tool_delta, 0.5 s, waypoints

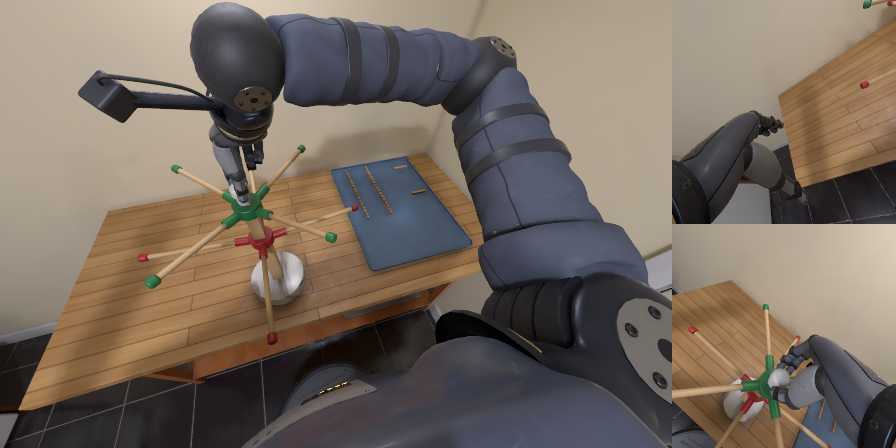R -165 259 286, -10 99 -11, -51 4 86, 24, tips 16 25 125, 21 65 126, 4 64 126, -10 40 66, -22 39 60. L -519 271 48, 0 100 0, 42 0 -91, 96, tips 15 12 123, 21 -106 124, 4 -106 125, -13 -107 122, -28 -104 102. Base. Camera 627, 0 78 62, 100 0 0

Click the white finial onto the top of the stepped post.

R500500500500500500507t500496500i500504500m500504500r500500500l501500499 L500500500 B500500500
